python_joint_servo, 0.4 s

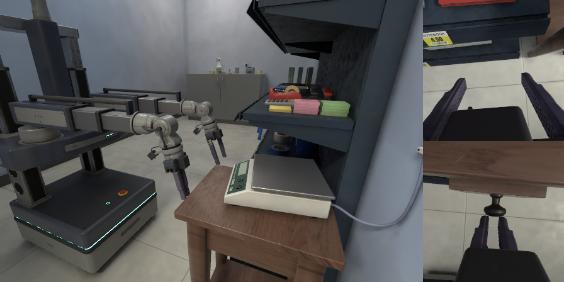R joints -3 100 106 -1 -76 4, 712 -134 505, 24 0 -97, 0 -100 0, 13. L joints 0 90 108 0 -70 0, 730 171 512, 34 0 -94, 0 -100 0, 80. Torso joints 246. Camera 1016 -636 901, -36 87 -33, 92 38 0
right.servo_j([-0.060, 0.100, 0.106, -0.017, -1.326, 0.063])
right.gripper.move(0.013)
left.servo_j([0.001, 0.090, 0.108, -0.001, -1.220, -0.001])
left.gripper.move(0.080)
torso.move(0.246)

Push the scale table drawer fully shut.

right.servo_j([-0.057, 0.116, 0.122, -0.019, -1.317, 0.062])
